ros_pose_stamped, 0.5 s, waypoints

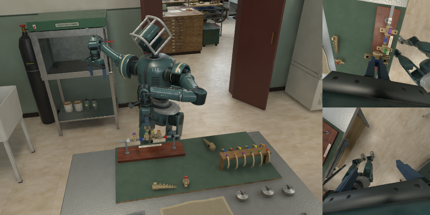R 289 -300 415, 0 0 -100, 0 -100 0, 110. L 444 196 262, 1 1 -100, -83 -56 -1, 9. Base. Camera 1482 947 1079, -74 -46 -49, -51 86 -3
right_pose: {position: {x: 0.2886, y: -0.3002, z: 0.4146}, orientation: {x: 1.000, y: 0.000, z: 0.000, w: 0.000}}
right_gripper: {position: 0.1100}
left_pose: {position: {x: 0.4443, y: 0.1961, z: 0.2617}, orientation: {x: -0.882, y: 0.470, z: 0.000, w: 0.006}}
left_gripper: {position: 0.0092}
base: {forward: 0.0000, left: 0.0000, turn_left: 0.000}

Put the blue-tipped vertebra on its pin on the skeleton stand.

right_pose: {position: {x: 0.2885, y: -0.3002, z: 0.4148}, orientation: {x: 1.000, y: 0.000, z: 0.000, w: 0.000}}
left_pose: {position: {x: 0.4425, y: 0.1374, z: 0.2215}, orientation: {x: -0.898, y: 0.439, z: -0.003, w: 0.003}}
left_gripper: {position: 0.0002}
base: {forward: -0.0001, left: 0.0001, turn_left: 0.000}
